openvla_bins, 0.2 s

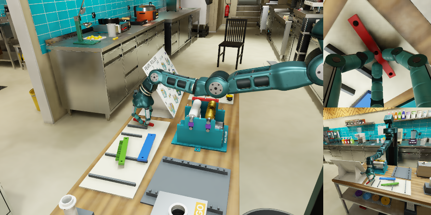R -83 69 1116, 2 88 47, 100 1 -8, 14, tips 0 -14 150, 16 9 152, -12 7 150. Base. Camera 603, -3 -88 -47

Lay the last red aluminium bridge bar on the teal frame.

128 128 128 128 128 128 0 128 128 128 128 128 128 128 128 128 128 128 128
